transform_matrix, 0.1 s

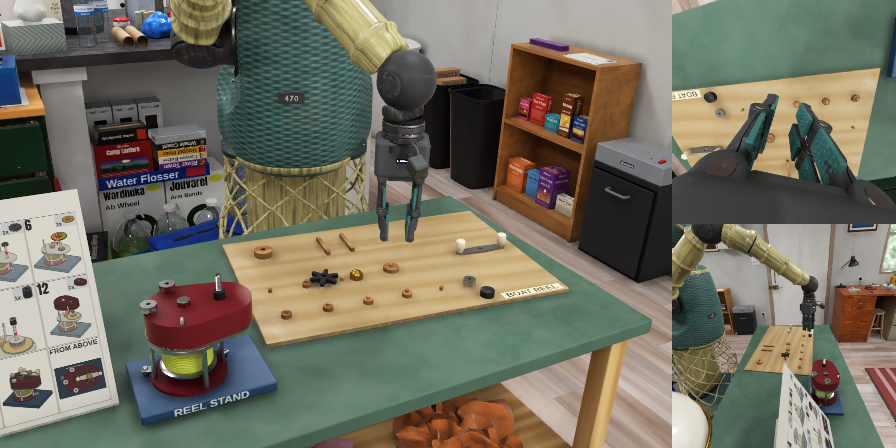R 765 183 168, 0 0 -100, -9 -100 0, 27. Camera 1755 49 631, -91 3 -42, 3 100 2
matrix: 0.996 -0.091 -0.001 0.765 -0.091 -0.996 -0.005 0.183 -0.001 0.005 -1.000 0.168; gripper: 0.027

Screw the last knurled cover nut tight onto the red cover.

matrix: 0.997 0.075 0.002 0.739 0.075 -0.997 0.003 0.229 0.003 -0.003 -1.000 0.154
